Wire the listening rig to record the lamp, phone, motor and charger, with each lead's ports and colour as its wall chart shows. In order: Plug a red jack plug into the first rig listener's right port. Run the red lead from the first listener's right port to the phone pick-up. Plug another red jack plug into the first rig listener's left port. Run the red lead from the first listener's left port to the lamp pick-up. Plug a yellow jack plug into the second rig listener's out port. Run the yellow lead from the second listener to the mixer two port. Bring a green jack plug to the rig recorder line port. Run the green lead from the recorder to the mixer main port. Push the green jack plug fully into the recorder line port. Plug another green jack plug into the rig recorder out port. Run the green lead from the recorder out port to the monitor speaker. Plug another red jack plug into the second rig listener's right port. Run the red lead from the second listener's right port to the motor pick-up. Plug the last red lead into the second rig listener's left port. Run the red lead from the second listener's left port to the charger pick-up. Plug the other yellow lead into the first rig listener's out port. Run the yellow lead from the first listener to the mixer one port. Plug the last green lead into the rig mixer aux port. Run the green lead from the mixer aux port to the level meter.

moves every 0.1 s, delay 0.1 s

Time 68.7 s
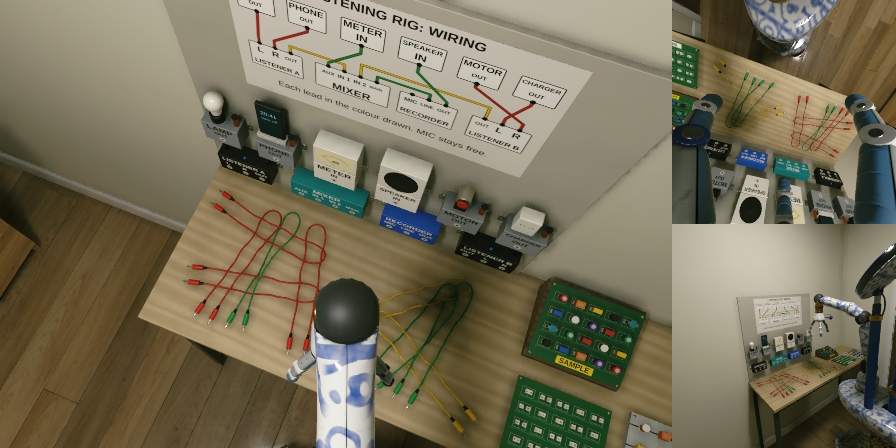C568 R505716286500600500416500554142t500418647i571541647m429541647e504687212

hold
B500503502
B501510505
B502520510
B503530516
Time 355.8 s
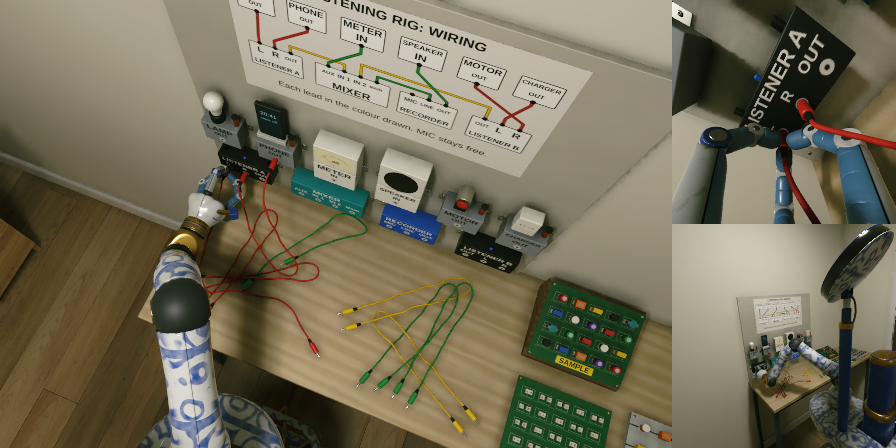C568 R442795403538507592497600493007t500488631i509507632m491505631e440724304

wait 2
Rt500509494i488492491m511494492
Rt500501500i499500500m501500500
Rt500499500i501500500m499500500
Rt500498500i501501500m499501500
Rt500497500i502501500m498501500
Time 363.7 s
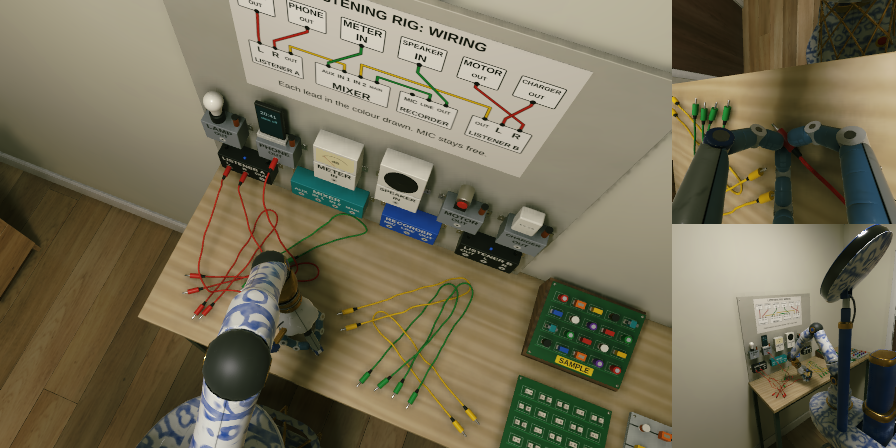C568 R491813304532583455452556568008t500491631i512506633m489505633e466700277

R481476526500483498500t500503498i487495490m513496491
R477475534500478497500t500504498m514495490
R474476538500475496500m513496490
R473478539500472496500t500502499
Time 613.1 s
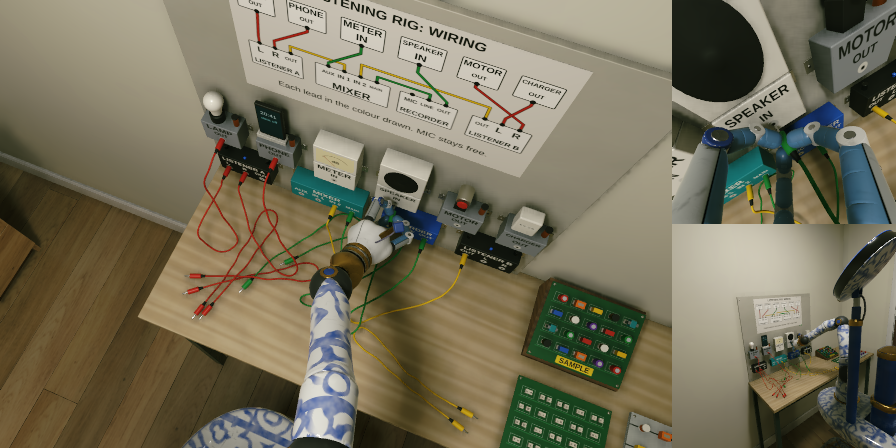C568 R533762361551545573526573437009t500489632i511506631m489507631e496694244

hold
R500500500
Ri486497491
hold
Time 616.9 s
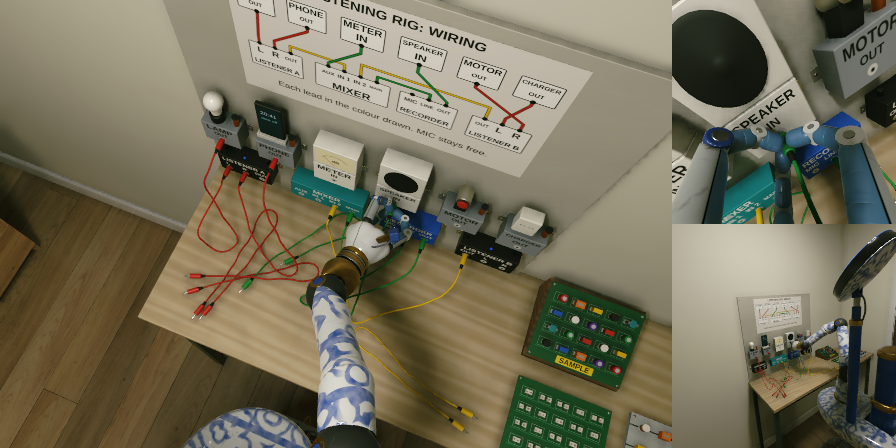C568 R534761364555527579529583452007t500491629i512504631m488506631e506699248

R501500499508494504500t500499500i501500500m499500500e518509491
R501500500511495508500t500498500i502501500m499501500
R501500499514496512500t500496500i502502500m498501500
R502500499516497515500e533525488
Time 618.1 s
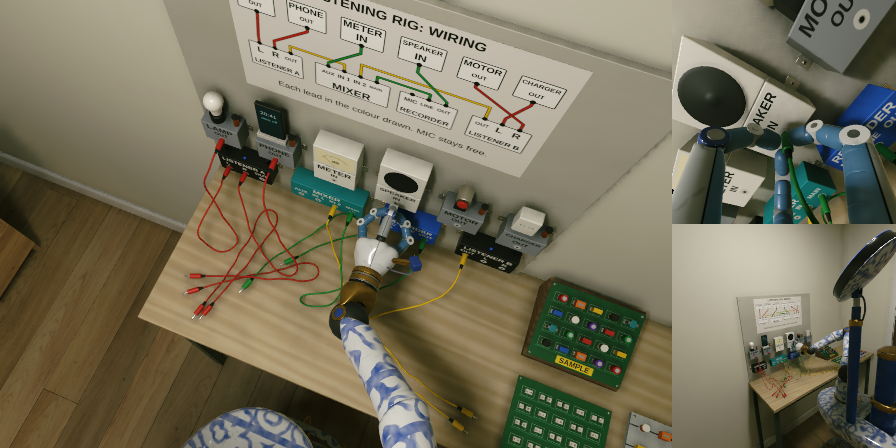C568 R533762364538507592498600494014t500487629i514506631m485507631e532720237

R500500501
R500502502
R499504503t500499501
R499503502i500501501
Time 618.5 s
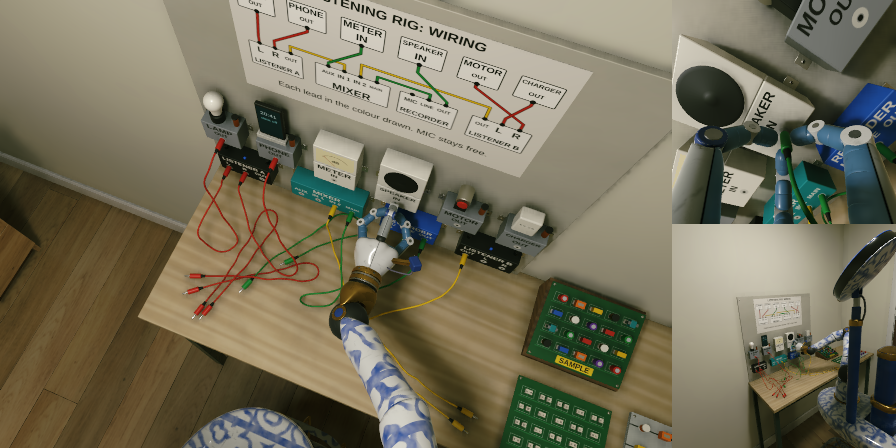C568 R533762364538506592498600494018t500484632i515508632m485508632e532721238

hold
Rm500501500
Rt500503500i498499500m502499500
Rt500505500i495497500m504498500
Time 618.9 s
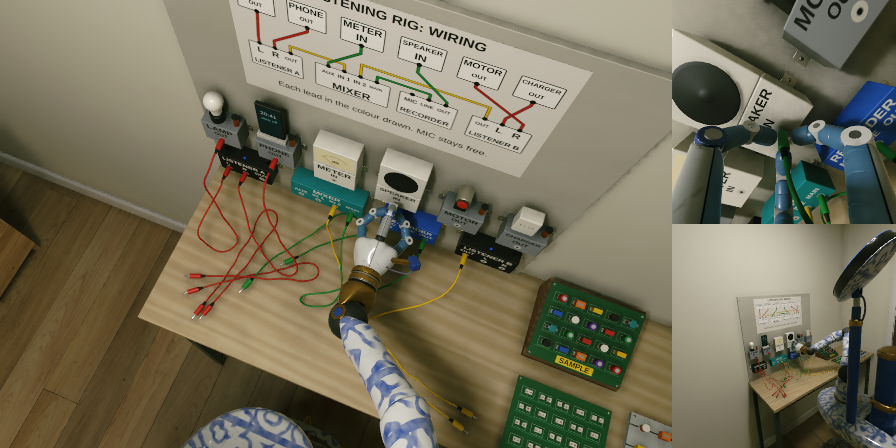C568 R533763364538506592498600494018t500483633i515509633m485508632e532721239

R500500500t500505500
Rt500504500i495497500m504498500
Rt500502498i496498497m503498498
Rt500509493i488493489m511493491
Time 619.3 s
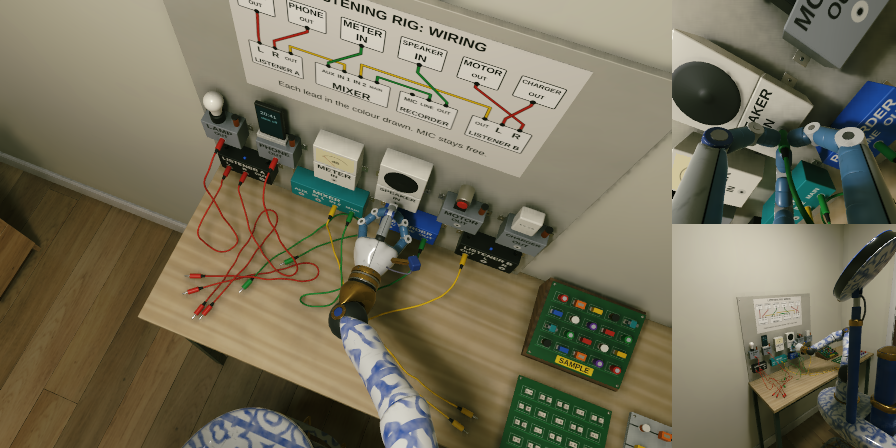C568 R533763364538506592498600494009t500487633i511506633m489506632e532721239

Rt500515488i481489481m518490483
Rt500516487i480488480m519489482
hold
R501501503i481488481
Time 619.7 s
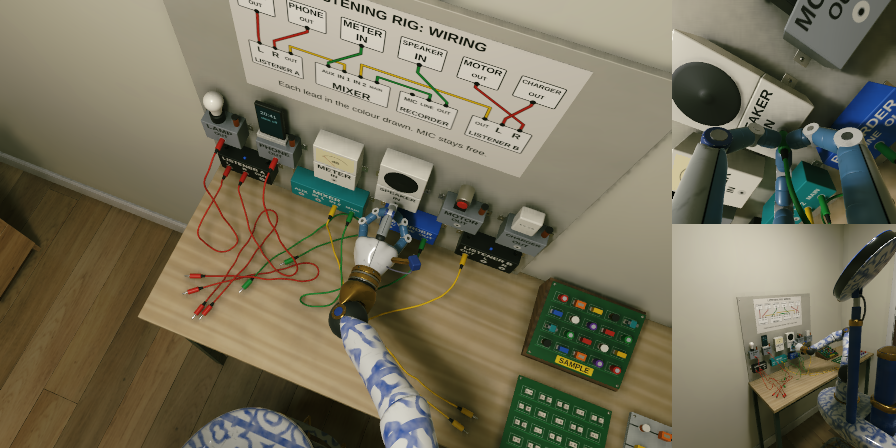C568 R533763365538506592498600494007t500488632i509506631m491505631e532721239

R502501506i481488482e499499505
R504501509m518489483
R505501511
R504501510
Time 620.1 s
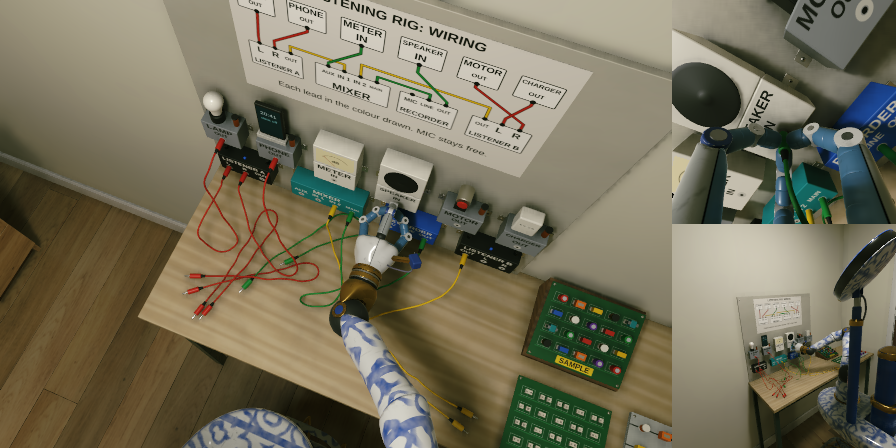C568 R534763366538506592498600494007t500488631i510506631m491506630e532721240

Ri480488481m519489482
R501501502
R499501498
R499501497
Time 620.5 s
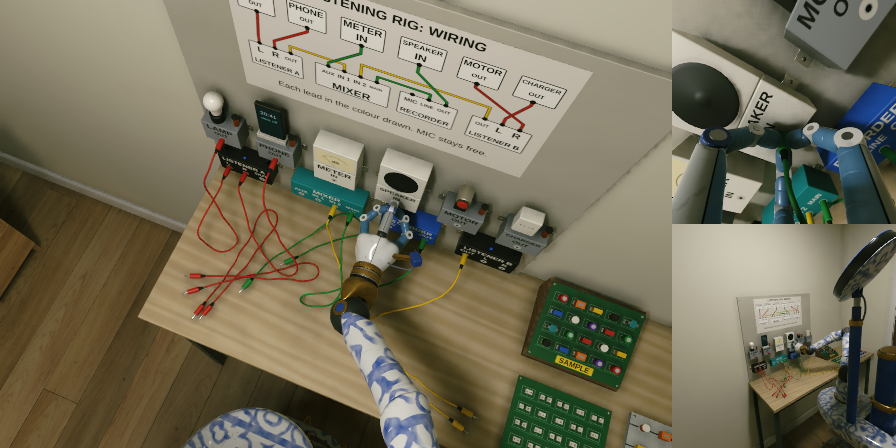C568 R534763366538506592498600494007t500488631i510506631m491505630e532721240

R499501498
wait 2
Rt500511491i485491487m514492488
Rt500503498i495497497m505497497
Rt500499500i501500500m499500500
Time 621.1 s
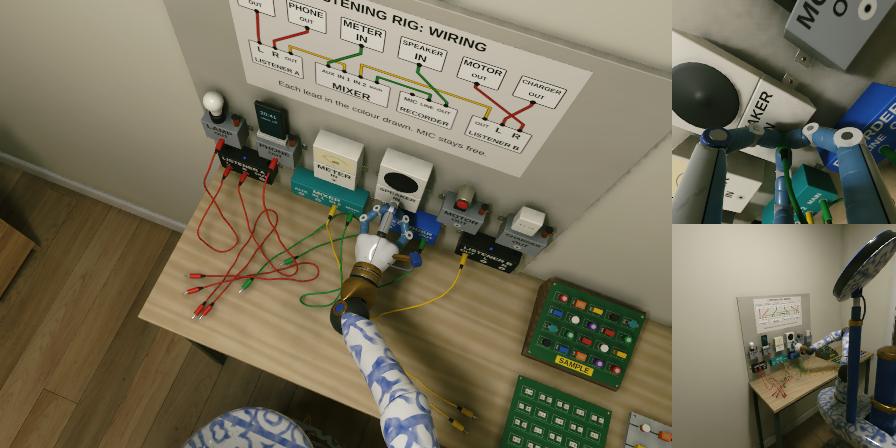C568 R534763366538506592498600494007t500488632i510505631m491505631e532721240

Rt500499500i501501500m499501500
Rt500498500i501501500m498502500
Rt500498499i502502499
Rt500496499i503502499m497502500
Ri503502500
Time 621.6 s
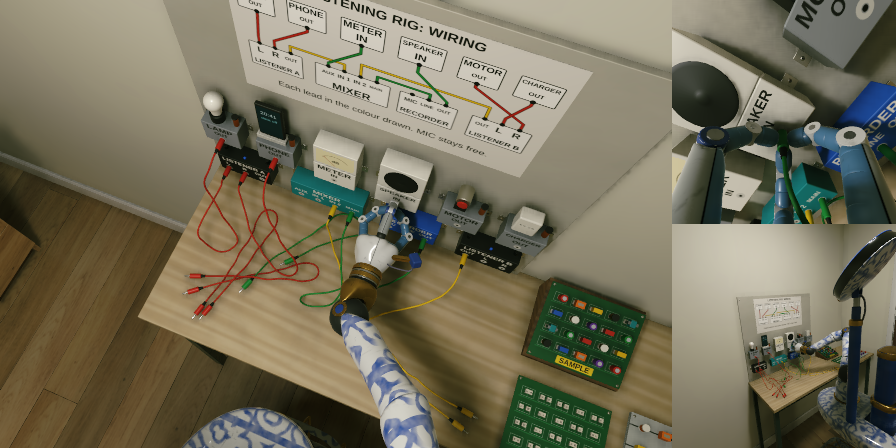C568 R534763366538506592498600494012t500485632i512506632m489506631e532721240

Ri503502501m497502501
R500500500t500500501
Rt500500501m498501501
hold
Rm499501501
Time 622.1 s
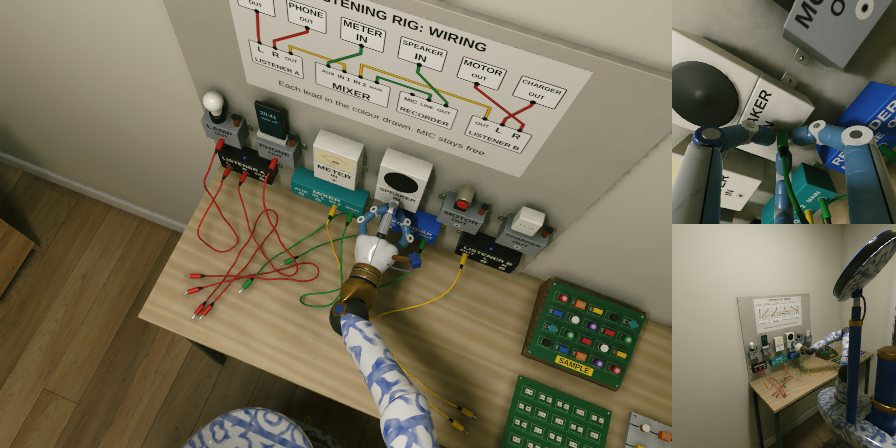C568 R534763366538506592498600494020t500482632i515509632m485509632e532721240

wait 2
R498500495t500499500i501501500m499500500
R495499489t500498500i502501500m498501500
R493496484
R492492481t500498500i502501500m498501500e492487484
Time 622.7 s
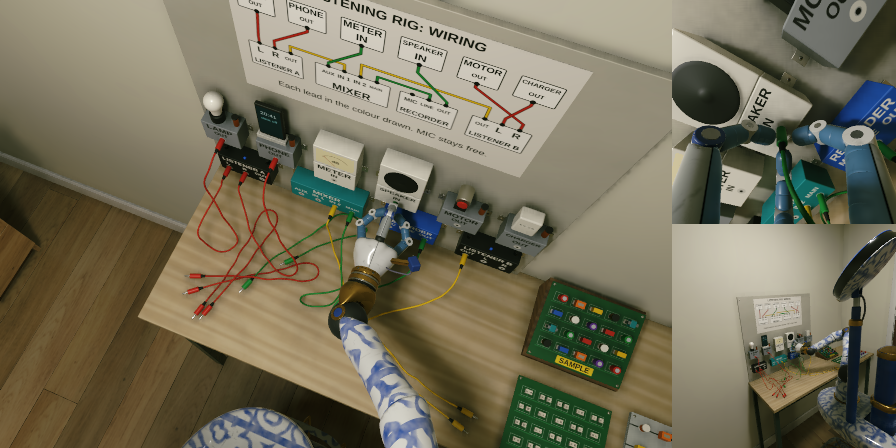C568 R533763363538507592497600494022t500481632i516509632m484509633e532720238

R491490478e489484481
R490489476499499500500e486482477
R488486475493498502500
R485483475487496504500
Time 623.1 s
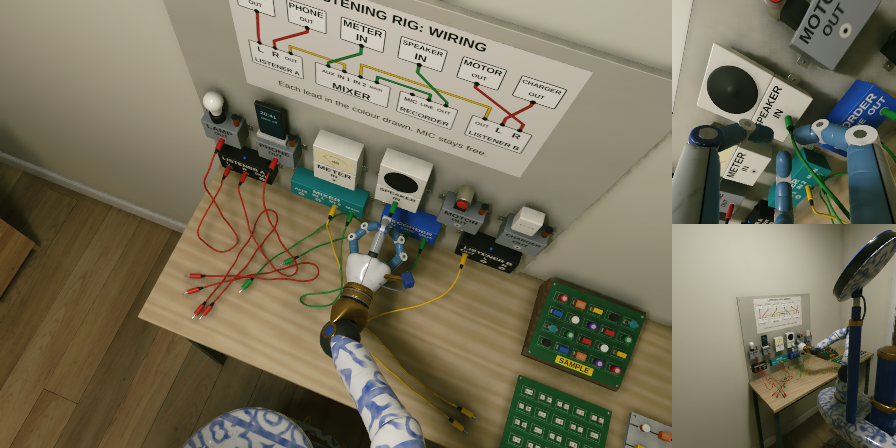C568 R529759354538507592497600493026t500479632i518510632m482510633e527714229

R482482474484495505500
R484484475484496505500
R486487478485496504500
R487487482487496504500
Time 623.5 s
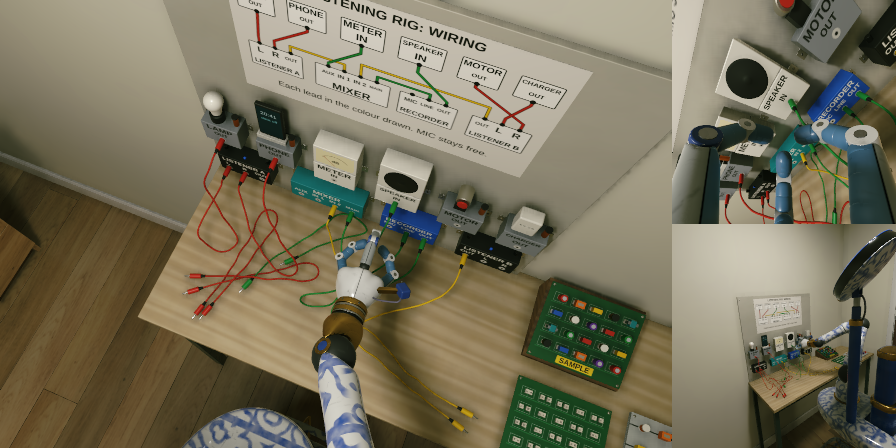C568 R522752342532529590491596472026t500479632i518510632m482510633e504697213

R488487484489496504500
R490489486491497503500
R491490488492497502500
R492492489492497503500
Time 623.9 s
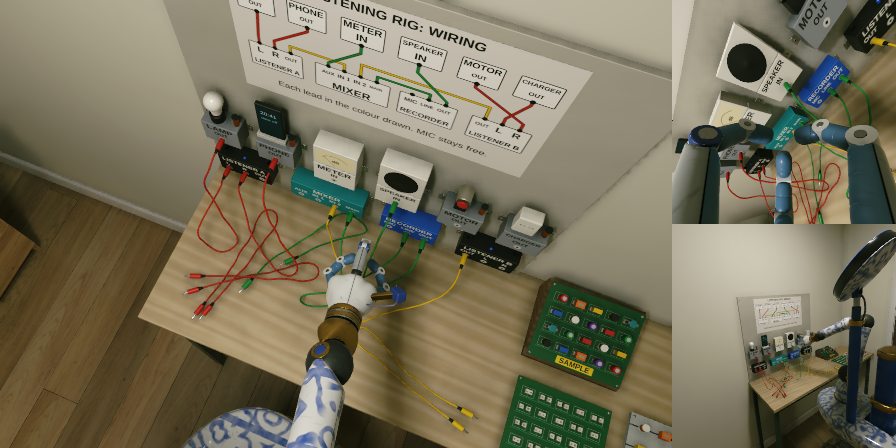C568 R517748334526546585488589456026t500479632i518510632m482510633e479689208

R493493489492497503500
R496495493494498502500
R498497497
hold
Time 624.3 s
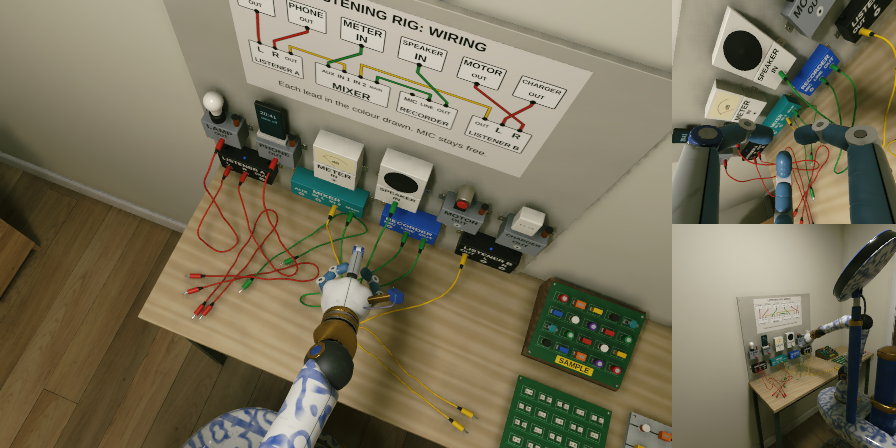C568 R513746330521555581486583446026t500479632i518510632m482510633e464688210

hold
hold
hold
R487508503498496500500
R473516507496491500500
